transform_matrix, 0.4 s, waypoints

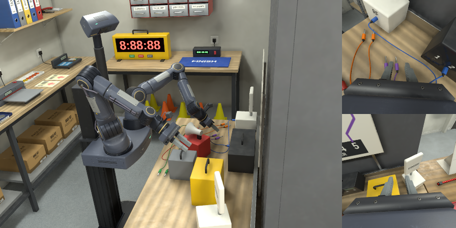R 505 -360 1151, 81 -14 -57, -17 -98 0, 32. L 545 288 881, 56 30 -77, 54 -84 7, 32. Base. Camera 811 -1607 1957, -25 86 -45, 97 24 -8
right matrix: 0.563 -0.173 0.808 0.505 -0.101 -0.985 -0.140 -0.360 0.820 -0.003 -0.572 1.151; gripper: 0.032
left matrix: 0.626 0.544 0.558 0.545 0.462 -0.836 0.297 0.288 0.628 0.072 -0.775 0.881; gripper: 0.032
base: 0.000 0.000 0.000

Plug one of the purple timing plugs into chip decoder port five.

left matrix: 0.685 0.473 0.554 0.550 0.368 -0.881 0.296 0.291 0.629 0.001 -0.778 0.817
